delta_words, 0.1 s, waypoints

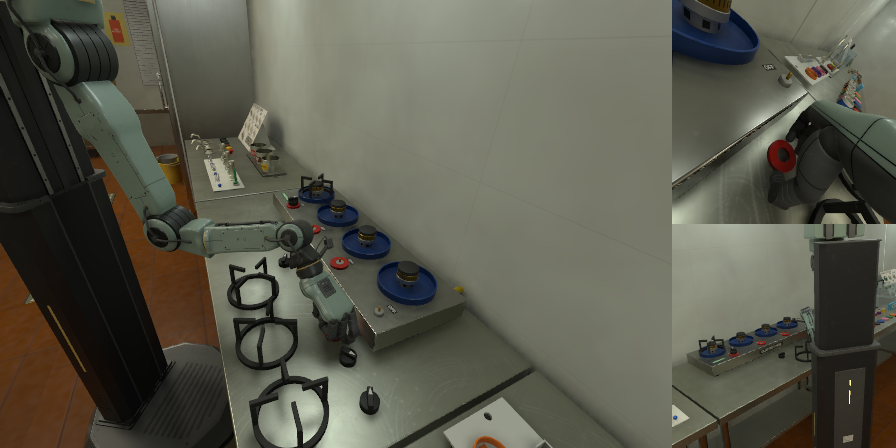R 22 596 526, 1 100 0, 69 -1 -73, 36, tips 20 18 136, 20 94 138, 8 52 89, -13 48 80. Base. Camera 603, 2 48 88, 100 -4 0

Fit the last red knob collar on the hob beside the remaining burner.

R down 8 near 1 tipleft 1 close 8t502506493i502495493m500500500r500500500 B500500500
